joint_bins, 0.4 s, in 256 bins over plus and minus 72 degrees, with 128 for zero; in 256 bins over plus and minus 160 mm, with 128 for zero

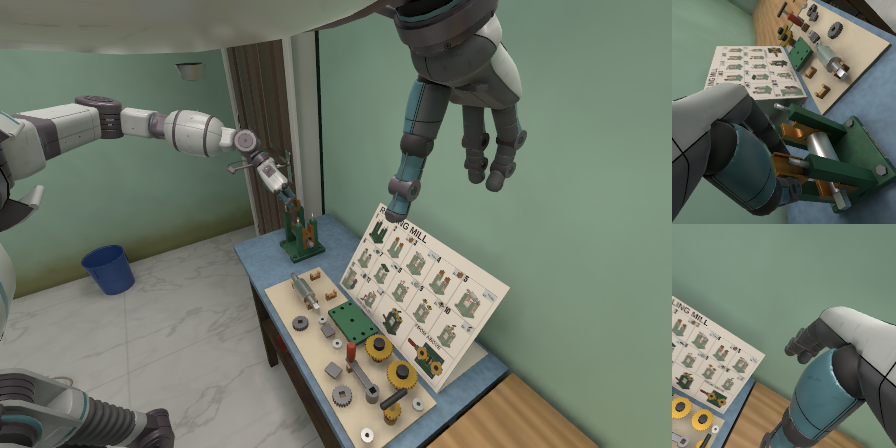R joints 12 120 20 118 -79 59 -140, 579 -381 566, 0 0 -100, 100 0 0, 119, tips 21 -14 152, 30 130 154, 6 130 155. L joints 94 69 -94 101 119 -39 -86, 691 319 177, 43 -6 -90, -1 100 -7, 11, tips 23 -35 153, 25 -78 155, 9 -56 79. Torso joints 532. Camera 311 -566 721, 46 70 -56, 83 -55 -1

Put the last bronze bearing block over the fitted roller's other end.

128 128 128 128 128 128 128 255 128 128 128 128 128 128 128 128 128 128 128 128 128 128 128 128 0 128 128 128 128 128 128 128 128 128 128
